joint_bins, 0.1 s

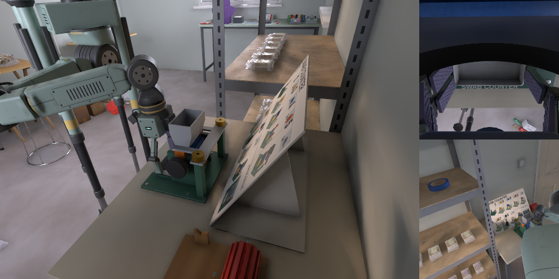R joints 64 86 -81 128 -91 94 -147, 625 9 32, 9 5 -99, 50 -86 0, 91. Torso joints 619. Base. Camera 1125 -223 435, -67 51 -54, 63 77 -5

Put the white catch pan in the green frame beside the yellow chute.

128 128 128 128 128 128 128 184 128 128 128 128
